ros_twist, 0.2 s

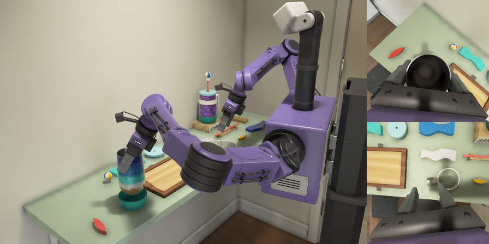R 364 -120 145, 37 0 -93, 0 -100 0, 50. L 520 321 155, 49 15 -86, 30 -95 0, 84. Base. Camera -101 1101 659, 44 -82 -36, -89 -46 -3

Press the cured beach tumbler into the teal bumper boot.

right_twist: {linear: {x: 0.000, y: 0.000, z: 0.000}, angular: {x: 0.00, y: 0.00, z: 0.00}}
right_gripper: {position: 0.050}
left_twist: {linear: {x: -0.003, y: -0.001, z: -0.066}, angular: {x: 0.00, y: 0.00, z: 0.00}}
left_gripper: {position: 0.074}
cmd_vel: {linear: {x: 0.000, y: 0.000}, angular: {z: 0.00}}
